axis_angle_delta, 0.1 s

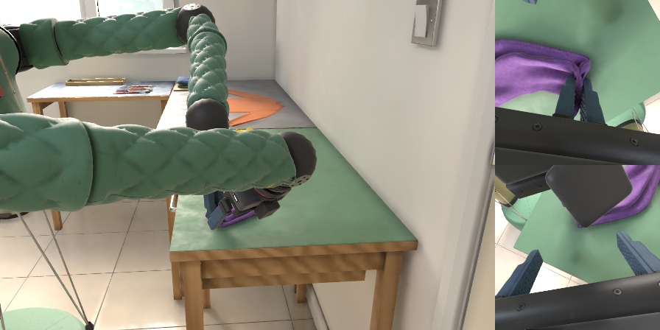R 706 -320 837, -38 55 -74, 82 57 0, 100. L 663 -242 800, 4 3 -100, -83 -56 -5, 9. Base. Camera 670 -1067 1220, 7 93 -35, 100 -8 0

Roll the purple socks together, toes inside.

right position: 0.0 0.0 0.0
left position: 0.2 0.2 0.3; rotation: -0.58 0.81 0.00 5.6
base: 0.0 0.0 0.0
